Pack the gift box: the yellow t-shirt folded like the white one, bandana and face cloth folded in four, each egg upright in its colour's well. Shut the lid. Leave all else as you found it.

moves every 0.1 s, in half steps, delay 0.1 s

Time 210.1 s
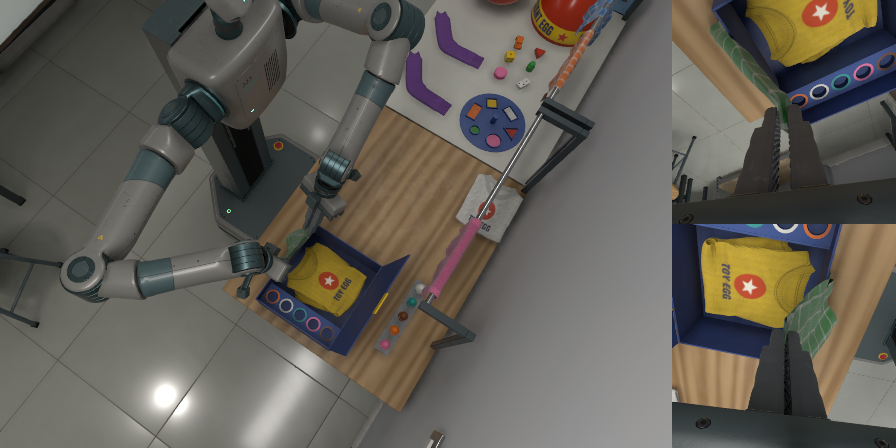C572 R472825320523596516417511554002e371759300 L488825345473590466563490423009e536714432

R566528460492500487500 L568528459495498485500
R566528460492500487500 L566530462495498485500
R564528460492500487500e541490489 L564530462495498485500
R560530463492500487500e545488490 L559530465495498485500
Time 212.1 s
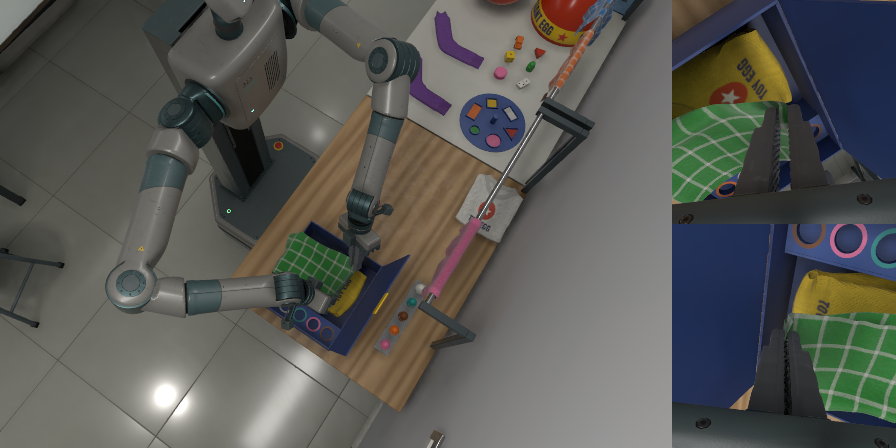C572 R504845299542591504421534551002e394759294 L520845324497590458559467426009e536732421

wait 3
R506502499497500496500 L504502499500500498500
R511506494 L509506496497500496500e508522497
R515510491497500494500 L515510493497500494500e509526496
R515510491497500494500 L517510493497500494500e509528496
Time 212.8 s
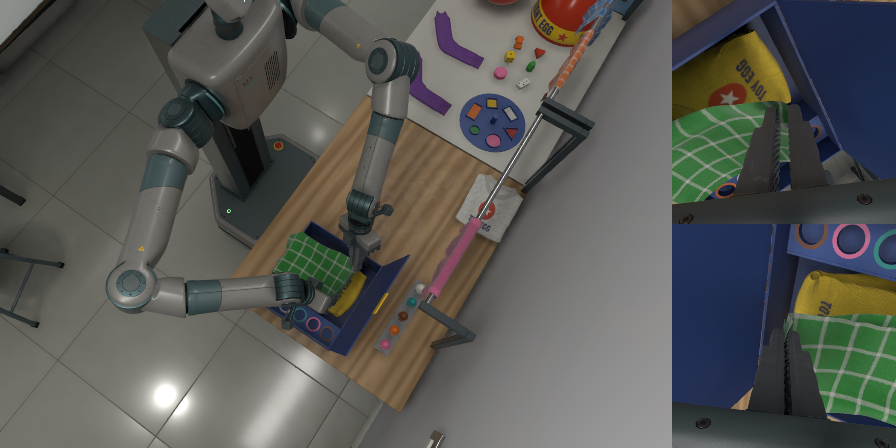C572 R505845299543590503421535551002e394760294 L521845324498590457559467426009e536733420

R515510493495502493500 L517510493497500494500e508524497
R515510493495502493500 L515510493495500495500e508524497
R513508494495500495500 L513508496495500493500e508524497
R515508493497500494500 L513508496e508524497
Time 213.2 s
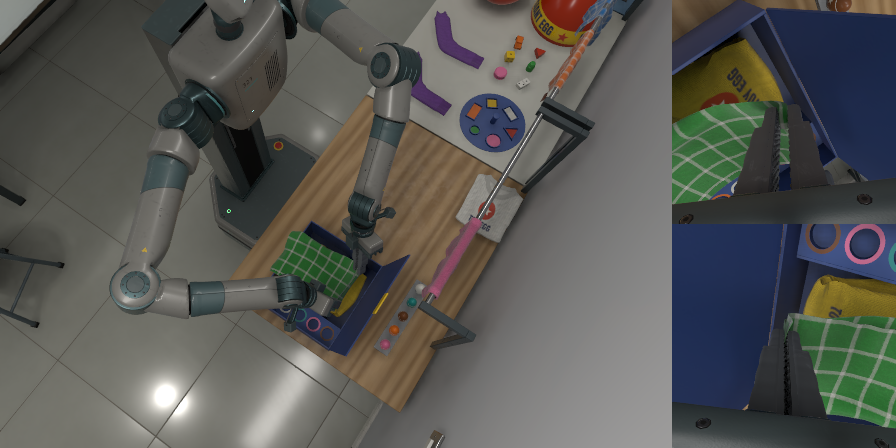C572 R508847297546589501423539550002e396761294 L524847322500590455558464427009e538736420

R513508494495500495500 L513508496497500492500e505524495
R513508494495500493500 L513508496497500494500e505524495
R511510494 L511510496497500492500e506524497
R511508494497500494500 L511510496495500495500e508526497
